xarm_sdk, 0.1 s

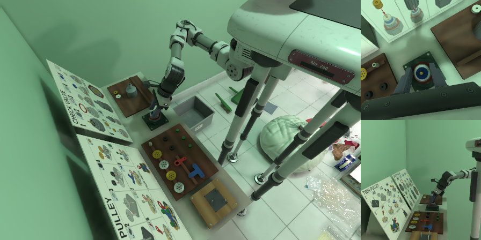R 447 360 65, 25 44 -86, 86 -51 0, 42. Base. Camera -26 678 744, 41 -44 -80, -74 -68 -1
arm.set_servo_cartesian([447.3, 360.3, 65.1, -179.7, -30.5, 59.4])
arm.set_gripper_position(321)
base.move(0.0, 0.0, 0.0)

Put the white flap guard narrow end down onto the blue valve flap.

arm.set_servo_cartesian([453.2, 361.8, 81.1, -179.7, -30.5, 55.9])
base.move(-0.1, 0.0, 0.0)
